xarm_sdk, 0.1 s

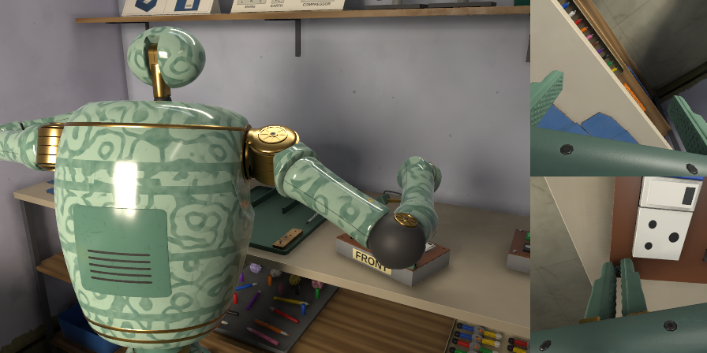R 201 -544 59, 1 0 -100, 93 -38 1, 7. L 438 351 126, -1 0 -100, -37 93 0, 110. Base. Camera -817 -398 595, 93 18 -31, 18 -98 -2
right.set_servo_cartesian([201.4, -543.7, 59.2, 179.6, 0.1, 67.9])
right.set_gripper_position(57)
left.set_servo_cartesian([437.6, 351.0, 125.6, -180.0, -0.4, -158.2])
left.set_gripper_position(850)
base.move(0.0, 0.0, 0.0)

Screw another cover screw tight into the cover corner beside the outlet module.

right.set_servo_cartesian([201.0, -544.5, 58.9, 180.1, -0.1, 52.4])
right.set_gripper_position(2)
left.set_servo_cartesian([437.4, 351.0, 125.6, -180.0, -0.4, -158.2])
base.move(0.0, 0.1, 0.0)
